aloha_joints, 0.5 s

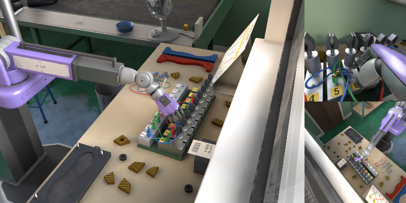R joints -10 84 167 -25 -38 72, 852 110 69, 38 31 -87, 76 -64 10, 0, tips 15 34 122, 16 62 122, 6 36 87, -9 33 80, -18 33 70. Torso joints 590. Base. Camera 1187 -884 962, -34 72 -61, 92 40 -4
[-0.168, 1.470, 0.167, -0.437, -0.666, 1.251, 0.00, 0.015, 0.034, 0.122, 0.016, 0.062, 0.122, 0.006, 0.036, 0.087, -0.009, 0.033, 0.080, -0.018, 0.033, 0.070, 0.590, 0.000, 0.000, 0.000]

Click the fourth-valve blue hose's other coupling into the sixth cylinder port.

[-0.187, 1.456, 0.153, -0.454, -0.657, 1.303, 0.01, 0.015, 0.035, 0.122, 0.016, 0.060, 0.122, 0.006, 0.036, 0.088, -0.009, 0.032, 0.078, -0.018, 0.033, 0.071, 0.589, 0.000, 0.000, 0.000]
